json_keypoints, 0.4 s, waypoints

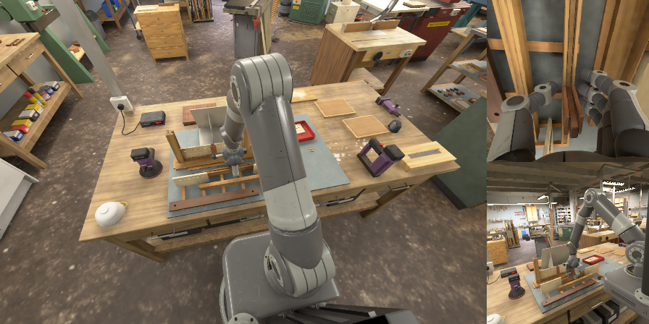R 568 88 52, 8 1 -100, 100 2 8, 36, tips 0 -30 176, 30 28 179, 0 28 178, -30 29 178. Base. Head -11 53. Camera 13 143 847, 59 -11 -80, -19 -98 0
{"arm": {"points": [558.1, 87.3, 171.2, 540.3, 87.5, 49.3, 595.7, 88.4, 53.9], "thumb": [0.0, -30.5, 176.1], "index": [30.3, 28.1, 178.6], "middle": [0.0, 28.4, 177.9], "ring": [-30.3, 28.5, 178.1]}, "base": [0.0, 0.0, 0.000], "head": [-0.190, 0.930]}

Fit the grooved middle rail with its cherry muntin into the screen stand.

{"arm": {"points": [557.9, 87.8, 169.8, 544.9, 88.1, 48.3, 591.4, 88.9, 52.3], "thumb": [0.0, -25.5, 176.1], "index": [30.3, 22.1, 177.6], "middle": [0.0, 23.4, 177.9], "ring": [-30.3, 23.5, 178.1]}}
